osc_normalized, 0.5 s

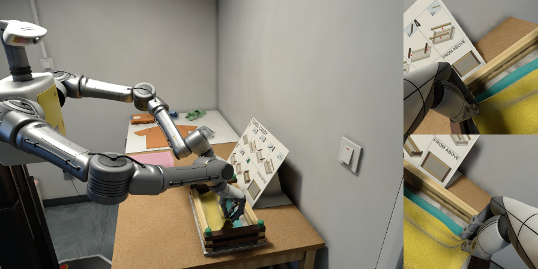R 741 -307 99, -8 0 -100, 100 -1 -8, 0, tips 16 37 135, 28 51 135, 7 55 136, -11 51 132. L 750 -107 98, -9 0 -100, -100 0 9, 0, tips 17 -39 135, 18 -55 136, 7 -55 136, -11 -52 131. Base. Camera 492 -1099 771, 17 90 -39, 98 -20 -2

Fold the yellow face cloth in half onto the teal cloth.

[0.157, -0.003, -0.032, -0.004, 0.006, 0.000, 1.00, 0.000, 0.000, 0.000, 0.000, 0.000, 0.000, 0.000, 0.000, 0.000, 0.000, 0.000, 0.000, 0.166, -0.005, -0.033, 0.002, 0.009, -0.001, 1.00, 0.000, 0.000, 0.000, 0.000, 0.000, 0.000, 0.000, 0.000, 0.000, 0.000, 0.000, 0.000, 0.000, 0.000, 0.000]
